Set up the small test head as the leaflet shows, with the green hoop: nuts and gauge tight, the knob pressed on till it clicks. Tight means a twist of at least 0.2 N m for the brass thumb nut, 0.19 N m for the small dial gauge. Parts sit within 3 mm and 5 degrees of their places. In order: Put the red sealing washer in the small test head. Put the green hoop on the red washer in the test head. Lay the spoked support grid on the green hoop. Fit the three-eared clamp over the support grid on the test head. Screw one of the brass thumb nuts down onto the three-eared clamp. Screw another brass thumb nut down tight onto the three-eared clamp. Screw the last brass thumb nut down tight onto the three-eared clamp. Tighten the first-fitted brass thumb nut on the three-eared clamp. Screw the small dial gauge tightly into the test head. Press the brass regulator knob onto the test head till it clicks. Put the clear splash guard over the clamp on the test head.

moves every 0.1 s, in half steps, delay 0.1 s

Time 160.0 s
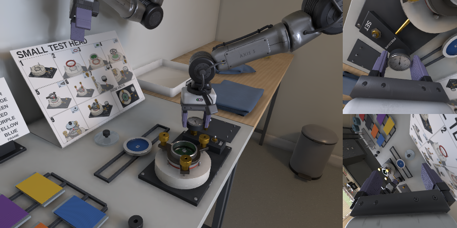C529 R437542432504584446455550574094e478535520 L524600413500600500401500487055e593512406

hold
hold
hold
hold
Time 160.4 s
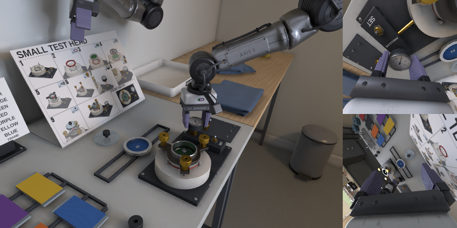C529 R437542432503584446455550574094e477535519 L524600413500600500402500483049e593511411

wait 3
L498500503
hold
hold
L498500503500546500500e500510442
L498500503500594500500
L498500503500618500500
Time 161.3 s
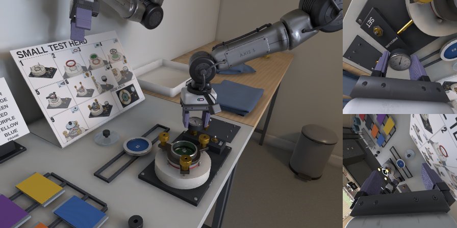C529 R437542432503584446455550574094e478535520 L524600413500600500401500485049e593512407

L498500503500620500500e468524367
L498500503500618500500
L498500503500618500500
L499500502500620500500
